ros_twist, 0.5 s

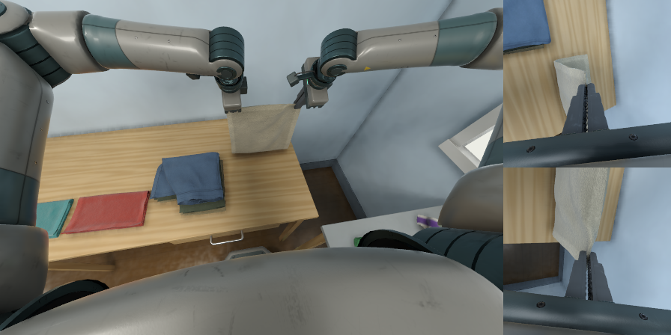R 628 -263 1123, 50 -1 -87, 87 -2 50, 4. L 625 -21 1138, 50 -1 -87, 87 -2 50, 3. Base. Head -9 57. Camera 125 -12 1524, 53 -8 -84, -15 -99 0

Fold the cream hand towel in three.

right_twist: {linear: {x: -0.097, y: 0.002, z: -0.086}, angular: {x: -0.01, y: 0.25, z: 0.00}}
right_gripper: {position: 0.002}
left_twist: {linear: {x: -0.101, y: 0.002, z: -0.089}, angular: {x: 0.02, y: 0.26, z: 0.00}}
left_gripper: {position: 0.006}
cmd_vel: {linear: {x: 0.000, y: 0.000}, angular: {z: 0.000}}
head: {pan: 0.00, tilt: 0.00}
